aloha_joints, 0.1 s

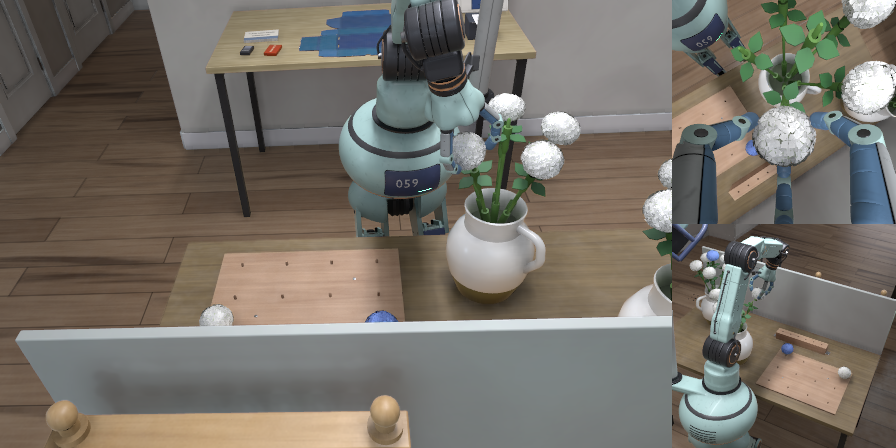R joints 10 13 91 17 83 -35, 425 -3 410, -19 31 -93, 93 37 -6, 65, tips 0 -40 146, 35 21 146, -36 20 146. Torso joints 285. Base. Camera 1233 -304 930, -78 6 -63, 13 99 -6
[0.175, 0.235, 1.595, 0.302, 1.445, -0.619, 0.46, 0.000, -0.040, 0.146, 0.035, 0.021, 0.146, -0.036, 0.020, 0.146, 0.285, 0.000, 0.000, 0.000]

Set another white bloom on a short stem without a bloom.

[0.168, 0.223, 1.612, 0.303, 1.439, -0.615, 0.36, 0.000, -0.034, 0.145, 0.027, 0.015, 0.145, -0.027, 0.015, 0.145, 0.285, 0.000, 0.000, 0.000]
